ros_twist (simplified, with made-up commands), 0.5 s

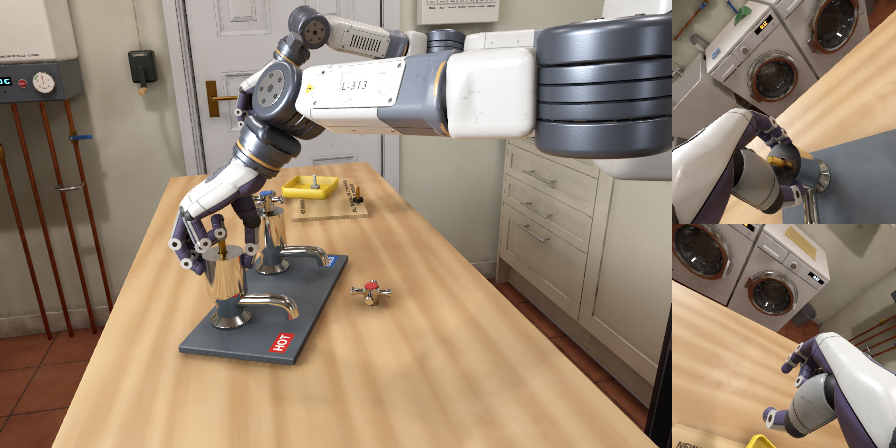R 759 -74 183, 3 3 -100, 98 21 3, 30, tips 15 15 124, 15 78 125, 6 44 74, -10 40 66, -21 39 60. L 634 391 99, 0 0 -100, -96 -29 0, 45, tips 15 -15 125, 24 -76 125, 6 -75 125, -10 -42 56, -22 -41 51. Base. Camera 340 941 368, 24 -91 -35, -97 -24 -4

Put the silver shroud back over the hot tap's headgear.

right_twist: {linear: {x: -0.226, y: 0.105, z: -0.041}, angular: {x: -0.04, y: 0.03, z: 0.08}}
right_gripper: {position: 0.030}
right_thumb: {thumb_x: 0.000, thumb_y: 0.000, thumb_z: 0.000}
right_index: {index_x: 0.000, index_y: 0.000, index_z: 0.000}
right_middle: {middle_x: 0.000, middle_y: 0.000, middle_z: 0.000}
right_ring: {ring_x: 0.000, ring_y: 0.000, ring_z: 0.000}
right_little: {little_x: 0.000, little_y: 0.000, little_z: 0.000}
left_twist: {linear: {x: -0.001, y: 0.000, z: 0.053}, angular: {x: 0.00, y: 0.00, z: 0.01}}
left_gripper: {position: 0.063}
left_thumb: {thumb_x: -0.001, thumb_y: 0.052, thumb_z: 0.004}
left_index: {index_x: 0.002, index_y: -0.040, index_z: 0.002}
left_middle: {middle_x: 0.000, middle_y: -0.040, middle_z: 0.004}
left_ring: {ring_x: 0.001, ring_y: 0.001, ring_z: 0.003}
left_little: {little_x: 0.000, little_y: 0.001, little_z: 0.003}
cmd_vel: {linear: {x: 0.000, y: 0.000}, angular: {z: 0.000}}
